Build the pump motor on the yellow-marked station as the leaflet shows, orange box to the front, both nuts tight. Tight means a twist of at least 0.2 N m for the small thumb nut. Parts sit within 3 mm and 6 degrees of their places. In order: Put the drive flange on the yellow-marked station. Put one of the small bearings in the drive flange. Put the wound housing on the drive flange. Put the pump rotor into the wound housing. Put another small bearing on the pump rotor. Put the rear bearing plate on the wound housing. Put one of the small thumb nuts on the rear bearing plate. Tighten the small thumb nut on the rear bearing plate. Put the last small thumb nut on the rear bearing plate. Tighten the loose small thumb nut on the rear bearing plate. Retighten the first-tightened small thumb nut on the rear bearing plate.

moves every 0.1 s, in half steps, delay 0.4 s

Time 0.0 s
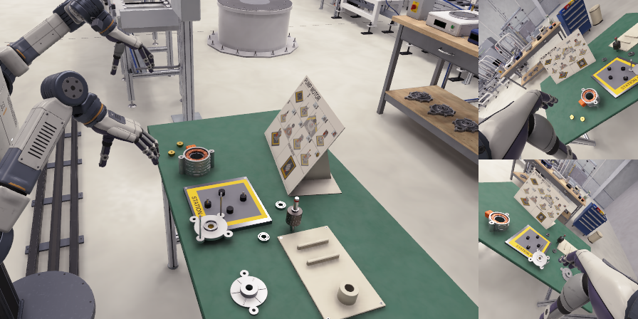C534 R445635445500600500595500532096t515488623i521606624m504606625r487607622l472604602e394632373 L424623552500600500405500468096t515512623i521394624m504394625r487393622l472396602e359598614

hold
B500500505
B500499516
B500499532
B500498546
B500497557
B500497566
B499497570
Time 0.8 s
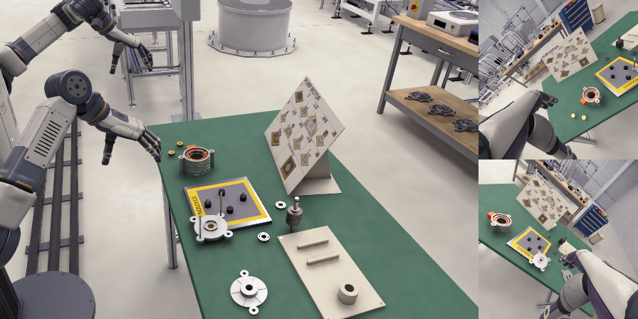C534 R446635449500600500594500535096t515488623i521606624m504606625r487607622l472604602e396632374 L422623555500600500406500465096t515512623i521394624m504394625r487393622l472396602e357598614

B499497569
B500497564
B500498557
B499499546
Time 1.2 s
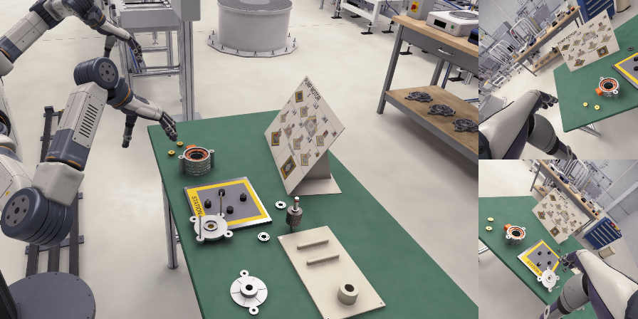C534 R452635473500600500586500552096t515488623i521606624m504606625r487607622l472604602e415632389 L409623573500600500414500448096t515512623i521394624m504394625r487393622l472396602e336598619

B499499532
B500499517
hold
hold
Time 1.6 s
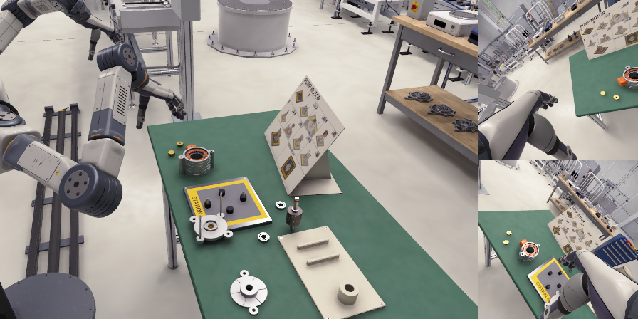C534 R454635498500600500574501567096t515488623i521606624m504606625r487607622l472604602e434632410 L392623589500600500426500433096t515512623i521394624m504394625r487393622l472396602e311598620

hold
hold
hold
hold
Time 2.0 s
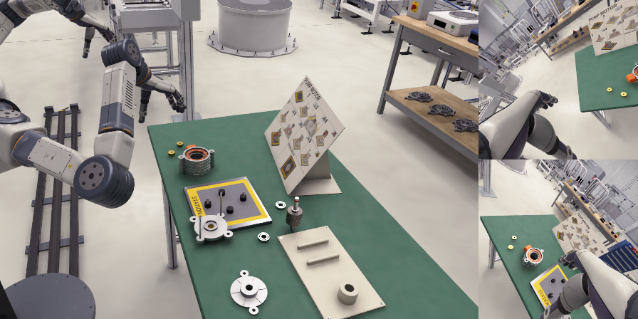C534 R453635504500600500571500570096t515488623i521606624m504606625r487607622l472604602e439632417 L388623592500600500429500430096t515512623i521394624m504394625r487393622l472396602e303598619

hold
hold
hold
R495500504503500504500
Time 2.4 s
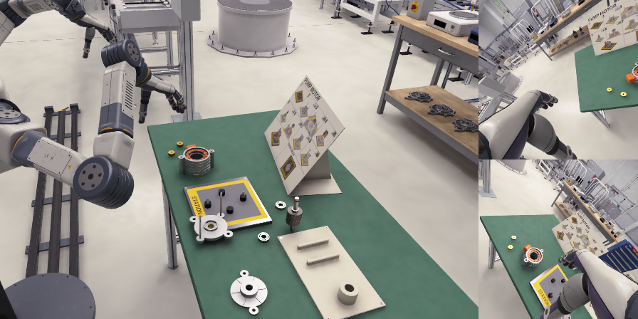C534 R453635504500600500571500570096t515488623i521606624m504606625r487607622l472604602e439632417 L388623592500600500429500430096t515512623i521394624m504394625r487393622l472396602e303598619

R490504510507502508500
R482506515510504515500
R478506520513504521500
R469506526518506529500
R462506532521508537500e497496489
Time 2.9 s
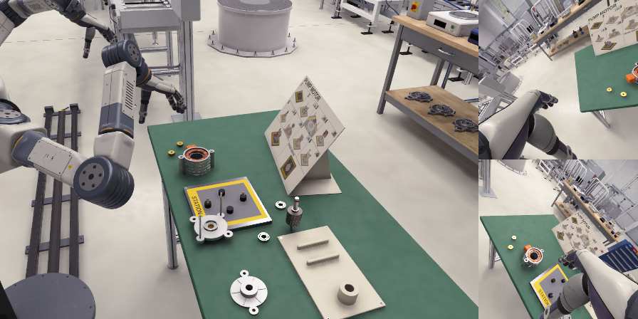C534 R453635504499600500571500570096t515488623i521606624m504606625r487607622l472604602e439632417 L388623592500600500429500430096t515512623i521394624m504394625r487393622l472396602e303598619

R454504534523512545500
R449498538526516553500
R445492541528520561500
R444484540527522570500e493496484
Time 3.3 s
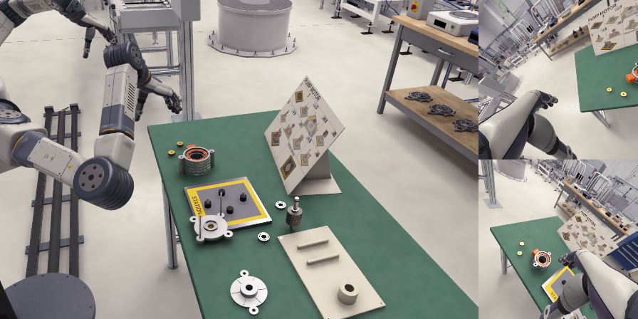C534 R448636508486598510573504568096t515488623i521606624m504606625r487607622l472604602e438633417 L388623592500600500429500430096t515512623i521394624m504394625r487393622l472396602e303598619

R444474540527526579500e487494482
R448464540524530589500e491498483
R457454540523536599500e490500485
R471444536521538607500e487496482
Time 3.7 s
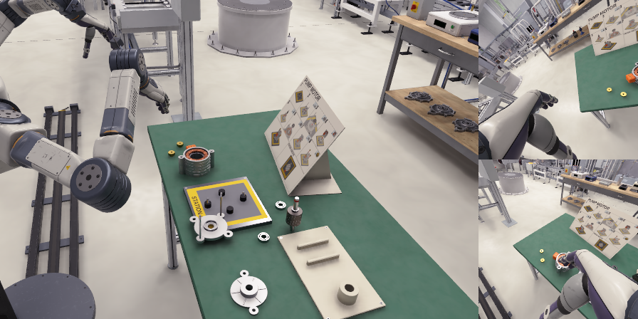C534 R436636516455585528576520562096t515488623i521606624m504606625r487607622l472604602e437633415 L388623592500600500429500430096t515512623i521394624m504394625r487393622l472396602e303598619

R486436533516540616500
R506432531513542626500
R530432528508544635500
R557436525507544644500
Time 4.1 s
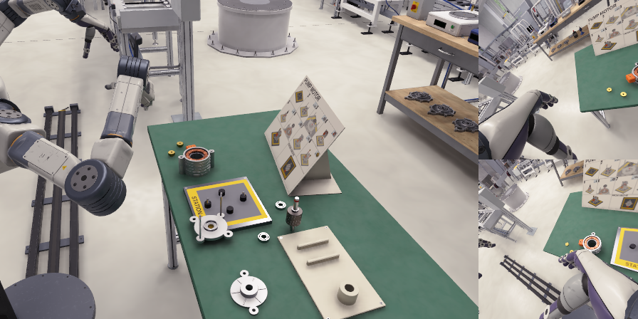C534 R425627525425540552566553553096t515488623i521606624m504606625r487607622l472604602e435632412 L388623592500600500429500430096t515512623i521394624m504394625r487393622l472396602e303598619

R585440520511544645500
R609450514516546641500
R622462506522548626500
R626482499522548608500
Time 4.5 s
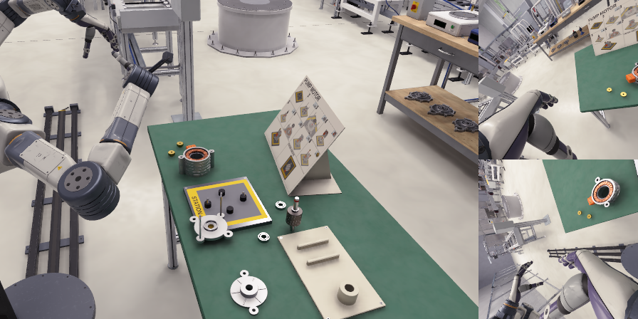C534 R426611533440472575517587546096t515488623i521606624m504606625r487607622l472604602e433631409 L388623592500600500429500430096t515512623i521394624m504394625r487393622l472396602e303598619

R629500489523550599500
R633518478521552598500
R637538459520554600500
R638554437522556606500
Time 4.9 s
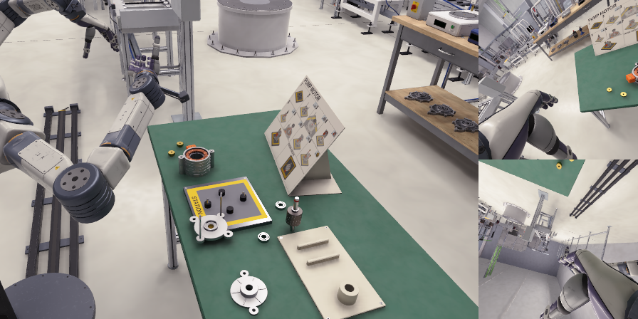C534 R448599536511439578454567559096t515488623i521606624m504606625r487607622l472604602e432631407 L388623592500600500429500430096t515512623i521394624m504394625r487393622l472396602e303598619

R631572412526558610500
R617582391534562612500
R595588379539564611500
R572590373543566608500e479490477
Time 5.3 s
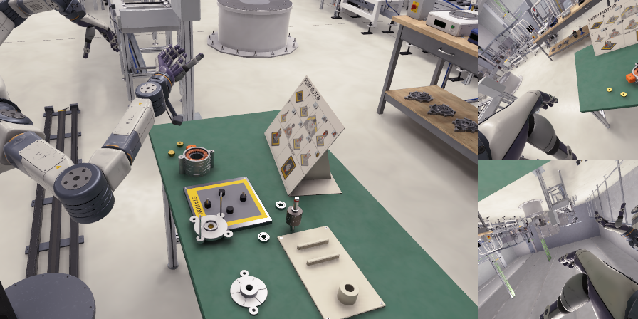C534 R477603531574460554449520584096t515488623i521606624m504606625r487607622l472604602e432631407 L388623592500600500429500430096t515512623i521394624m504394625r487393622l472396602e303598619

R545590378542564598500e478496478 Le503504499
R521584388539562590500
R503574399537558582500
R488570411532556575500
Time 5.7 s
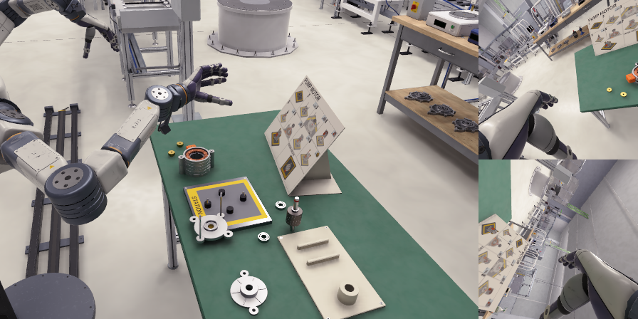C534 R502622510596523515491474596096t515488623i521606624m504606625r487607622l472604602e428629403 L388623592500600500429500430096t515512623i521394624m504394625r487393622l472396602e303598619

R477560421528554568500
R470548435524548559500
R468540446520542550500
R468532455515536543500
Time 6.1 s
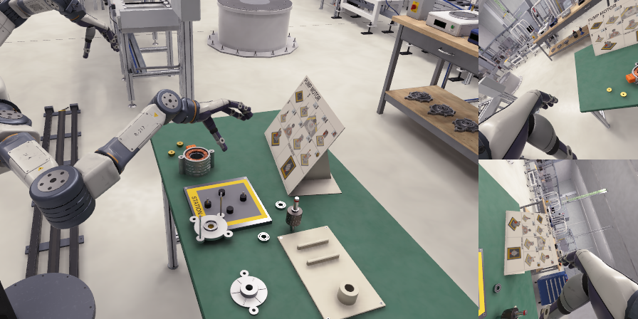C534 R507641486564576494552463577096t515488623i521606624m504606625r487607622l472604602e424627399 L388623592500600500429500430096t515512623i521394624m504394625r487393622l472396602e303598619

R470524463512530536500e491504491
R474516472510526528500
R481510480507518520500
R488508489504512514500
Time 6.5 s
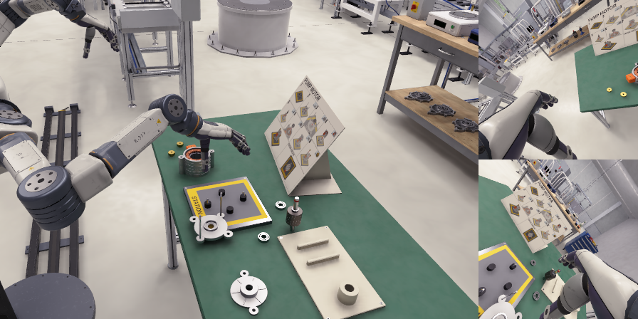C534 R500653472524597495586481548096t515488623i521606624m504606625r487607622l472604602e420626396 L388623592500600500429500430096t515512623i521394624m504394625r487393622l472396602e303598619

R494504494
hold
hold
hold
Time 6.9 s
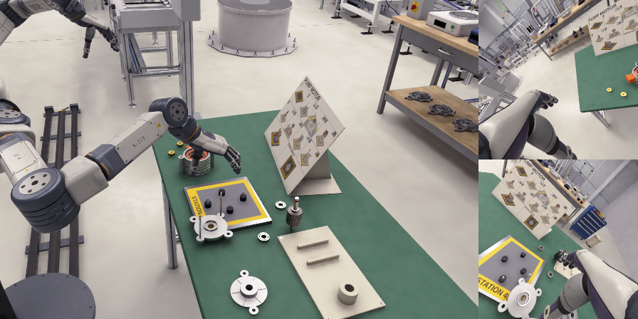C534 R494657466503600500595497530096t515488623i521606624m504606625r487607622l472604602e418626395 L388623592500600500429500430096t515512623i521394624m504394625r487393622l472396602e303598619

hold
Ri501500500r500489501l500498501
Ri502500500m501500500r500458494l502476507
Ri502500500m502500500r502437467l506446496
Rm502500500r503451448l507440468
Rr502479458l505463455
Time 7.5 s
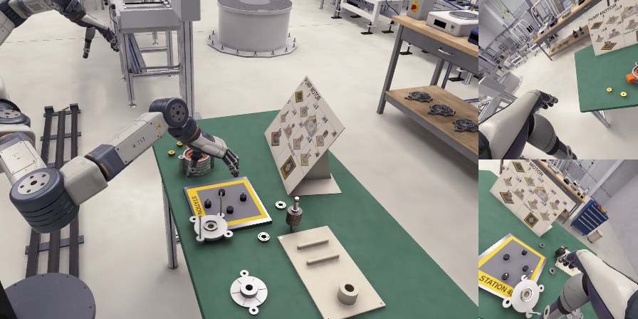C534 R493657466500600500596500528096t515488623i521606624m504606625r487606622l472604602e418626394 L388623592500600500429500430096t515512623i521394624m504394625r487393622l472396602e303598619

Rl501490466
hold
Rr500500498l500502495
R500516500r500500498l500501497
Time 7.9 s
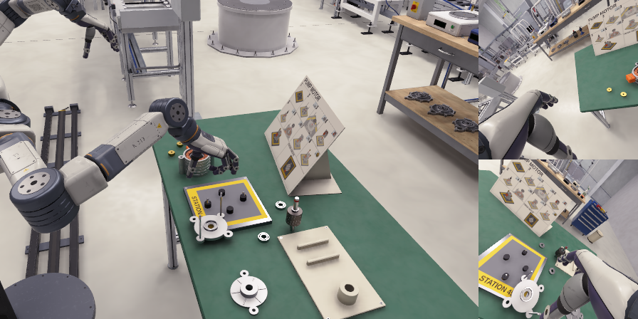C534 R493657466500600500596500528096t515488623i523606624m506606625r490540579l478540585e418626394 L388623592500600500429500430096t515512623i521394624m504394625r487393622l472396602e303598619

R499542502501500498500r500500498l501500498
R499566502500500496500r500500498
R500580500500500496500
R498576499502500497500
